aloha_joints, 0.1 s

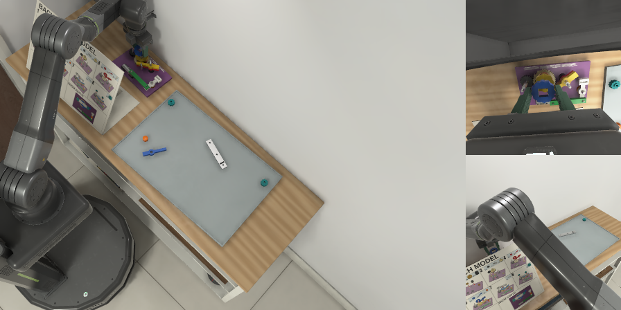R joints -23 62 52 0 66 25, 699 206 947, 0 0 -100, -3 -100 0, 48. Torso joints 539. Base. Camera 96 -619 2376, 35 18 -92, 67 -73 11
[-0.409, 1.086, 0.904, -0.002, 1.150, 0.441, 0.44, 0.539, 0.000, 0.000, 0.000]

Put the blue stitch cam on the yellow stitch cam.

[-0.409, 1.089, 0.907, -0.003, 1.144, 0.440, 0.35, 0.539, 0.000, 0.000, 0.000]
